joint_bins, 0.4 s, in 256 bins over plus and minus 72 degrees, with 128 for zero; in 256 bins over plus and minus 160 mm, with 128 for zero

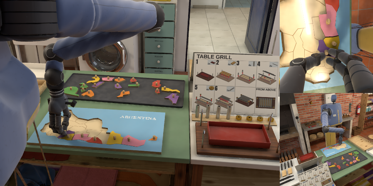R joints 75 34 -114 124 -70 -25 13, 452 -121 838, -6 -1 -100, -97 25 6, 4, tips 0 -14 176, 15 15 179, -15 10 177. Torso joints 874. Base. Camera -636 -547 1670, 86 5 -50, 5 -100 -2

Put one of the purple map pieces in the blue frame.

128 128 128 128 128 128 128 21 128 125 128 128 130 128 128 130 128 128 128 128 128
